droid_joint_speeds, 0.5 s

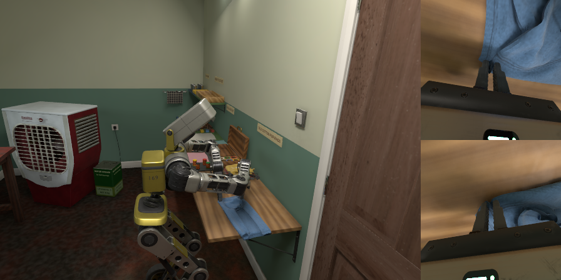R joints 74 -5 -84 64 -104 95 64, 443 70 765, -8 -6 -100, 7 -100 5, 10. L joints 76 31 -96 127 -112 85 -78, 308 62 766, 9 -5 -99, 7 -100 5, 11. Torso joints 303. Base. Camera -29 -1246 1570, 19 93 -31, 98 -19 3

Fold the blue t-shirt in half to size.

[-0.01, 0.05, 0.01, 0.05, 0.01, 0.00, 0.01, 0.94, 0.00, -0.03, 0.01, -0.01, 0.00, 0.00, 0.02, 0.94, 0.000, 0.000, 0.000, 0.000]
